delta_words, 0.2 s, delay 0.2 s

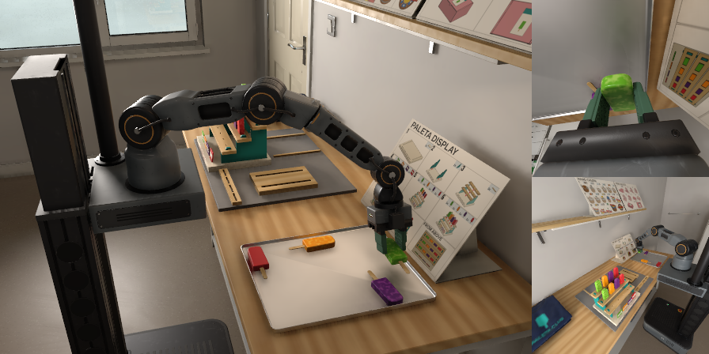R 303 706 1008, 9 96 -27, 97 -2 23, 39. Base. Camera 775, -1 45 89, 100 1 0

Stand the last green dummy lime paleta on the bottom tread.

R left 61 up 40 away 89 tipaway 12 cw 7 tipright 5 close 10 B500500500
